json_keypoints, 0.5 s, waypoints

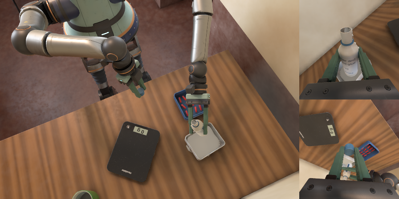R 518 33 209, 21 15 -97, -59 80 0, 24. L 721 176 128, 85 -37 -38, -51 -79 -36, 41. Camera 860 -26 937, -38 10 -92, 39 92 -6
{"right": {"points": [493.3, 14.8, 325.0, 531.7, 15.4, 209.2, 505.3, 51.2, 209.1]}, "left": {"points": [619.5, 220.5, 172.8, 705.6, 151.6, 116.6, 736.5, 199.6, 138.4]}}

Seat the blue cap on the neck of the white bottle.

{"right": {"points": [514.5, -50.9, 334.9, 546.9, -44.1, 219.1, 536.6, -26.1, 219.2]}, "left": {"points": [563.9, 152.1, 170.2, 627.5, 57.4, 123.8, 666.3, 95.9, 131.2]}}
